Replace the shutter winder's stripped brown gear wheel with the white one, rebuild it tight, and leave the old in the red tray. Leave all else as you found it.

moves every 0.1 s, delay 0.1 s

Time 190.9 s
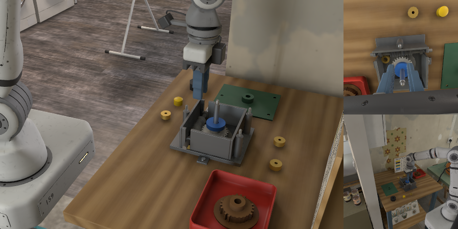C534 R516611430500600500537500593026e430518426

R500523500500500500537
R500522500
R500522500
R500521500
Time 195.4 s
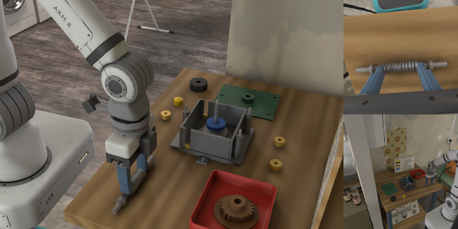C534 R482635388500600500537500593059e418516419

hold
R500500500500500500513
hold
hold
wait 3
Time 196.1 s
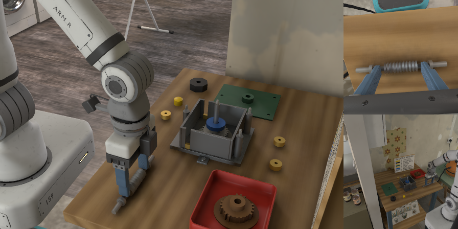C534 R482635388500600500537500593072e418516419

R500498500
R500492500
R503483503500506500500
R511469510500521500500
R521461518500535500500
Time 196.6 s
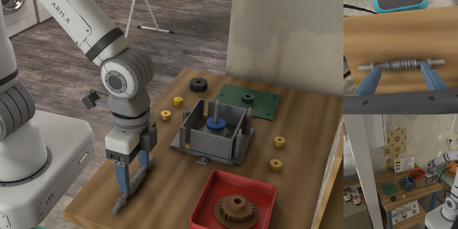C534 R482632389500600500540500592072e416516420

R530461525500542500500
R535466529500543500500
R539471532500543500500
R540475533500544500500
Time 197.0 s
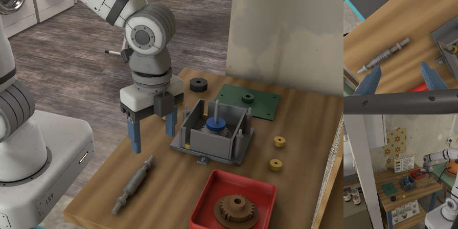C534 R494616398500600499582500557072e414516422

R541479534501544500500
R539488533501544499500
R531509527500543499500
R521528518500538500500
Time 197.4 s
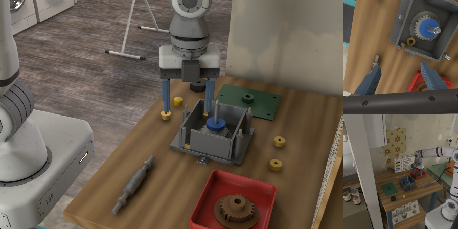C534 R510607412500600500600500497072e424517422

R510534508500523500500
R503528502
R499515500
hold
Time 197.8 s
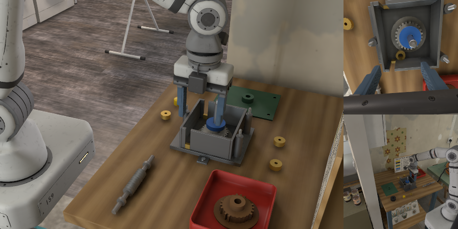C534 R516619417499600499592500462072e433519423

hold
hold
hold
R500500500500500500460
R500500500500500500460
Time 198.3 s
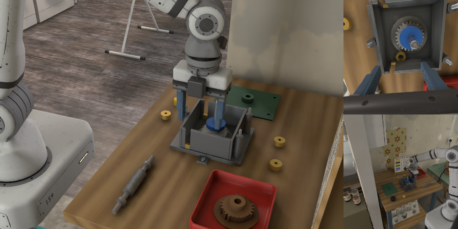C534 R516620417500600500593500462072e434519423

R500500500500500500460
R500500500500500500466
hold
hold
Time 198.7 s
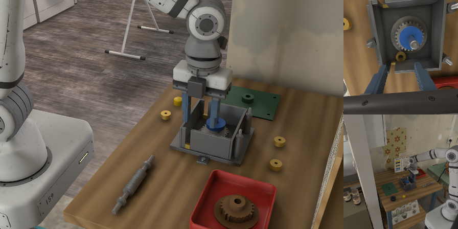C534 R516620417500600500593500462045e434519423

hold
hold
hold
R500501501
R501504502
